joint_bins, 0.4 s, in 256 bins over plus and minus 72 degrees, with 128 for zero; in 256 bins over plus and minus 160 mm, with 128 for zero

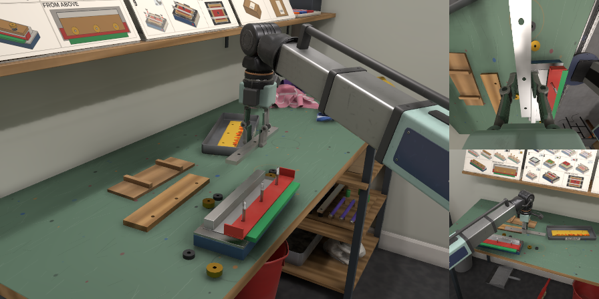R joints 27 103 126 126 0 -103 -122, 668 -320 119, 0 -1 -100, -100 -8 0, 26. Torso joints 495. Base. Camera 235 565 469, 47 -81 -36, -86 -51 3

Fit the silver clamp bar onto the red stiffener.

121 131 100 100 128 125 135 44 128 128 128 128
